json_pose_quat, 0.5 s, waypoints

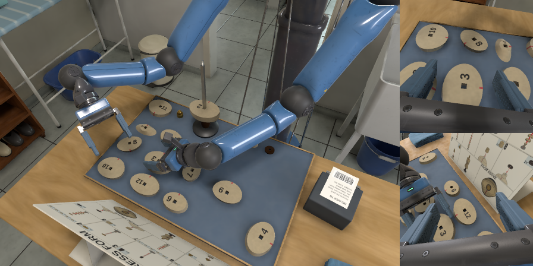R 643 -320 189, 35 76 -54, 91 -42 0, 93. L 557 -248 67, 1 -87 -50, -100 1 -5, 92. Base. Camera 930 159 821, -53 -33 -78, -48 88 -5
{"right": {"position": [0.643, -0.320, 0.189], "rotation": [0.258, -0.738, -0.475, -0.404], "gripper": 0.093}, "left": {"position": [0.557, -0.248, 0.067], "rotation": [0.342, 0.598, -0.624, 0.368], "gripper": 0.092}, "base": [0.000, 0.000, 0.000]}

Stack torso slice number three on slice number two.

{"right": {"position": [0.643, -0.321, 0.189]}, "left": {"position": [0.556, -0.249, 0.030], "rotation": [0.340, 0.601, -0.621, 0.370], "gripper": 0.087}}
